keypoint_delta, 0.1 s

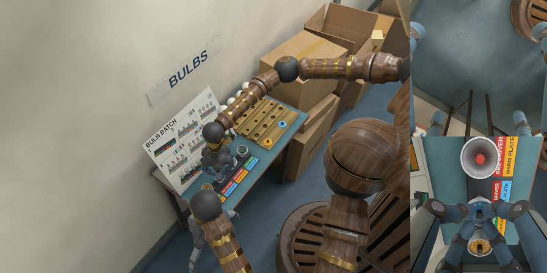R -67 1122 679, 0 100 0, 8 0 -100, 24, tips 0 -22 178, 21 0 178, 0 22 179, -21 0 179. L -75 957 315, 0 100 0, 67 0 75, 195, tips 0 110 179, 110 0 179, 0 -110 179, -110 0 179. Base. Camera 1219, -9 78 62, 99 11 0

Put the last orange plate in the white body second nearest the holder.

R503497503501500505501500496t500497501i504500501m500503500r496500500 L500500500500501500500500500 B500500500
